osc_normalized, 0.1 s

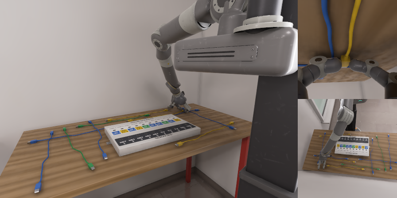R 629 -472 10, 12 -56 -82, 99 4 11, 11, tips 0 -22 157, 30 123 158, 0 13 160, -30 125 157. Base. Camera -185 521 404, 76 -61 -23, -63 -78 -1

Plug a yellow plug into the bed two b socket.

[0.001, 0.004, 0.012, 0.000, 0.000, 0.000, 1.00, 0.000, 0.043, -0.025, 0.000, -0.019, 0.019, 0.000, -0.065, -0.044, 0.000, -0.025, 0.019, 0.000, 0.000, 0.000]
